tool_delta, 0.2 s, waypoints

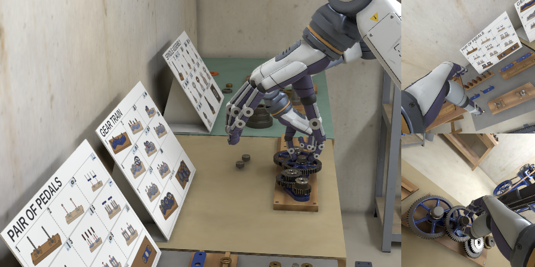R 256 642 1638, 0 100 0, 100 0 -8, 29, tips 15 25 125, 24 69 125, 7 69 126, -10 40 66, -21 40 59. L 101 310 880, 0 100 0, 99 0 -14, 96, tips 15 12 123, 21 -106 124, 4 -106 125, -13 -107 122, -28 -104 102. Base. Camera 727, -1 33 94, 100 2 0

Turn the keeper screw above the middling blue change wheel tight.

R500500500500500501489t500506500i500495500m500494500r500500500l500500499 L500500500 B500500500
